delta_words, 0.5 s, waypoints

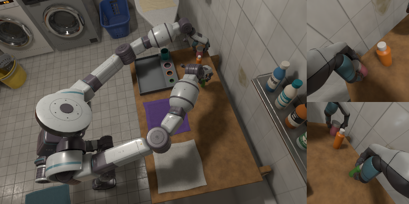R 195 1189 837, 2 100 -1, 78 -1 63, 22, tips 21 35 153, 30 78 154, 6 77 154. L 205 1207 1120, -1 100 1, -100 -1 7, 40, tips 21 -26 153, 31 -87 154, 6 -86 154. Base. Camera 1268, -10 86 50, 99 12 0

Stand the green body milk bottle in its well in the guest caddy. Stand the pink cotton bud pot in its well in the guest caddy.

R left 83 up 41 away 20 close 16t501513497i500491498m500496499 L left 43 up 40 near 17 cw 3 close 15t501485497i499510498m500505498 B500500500
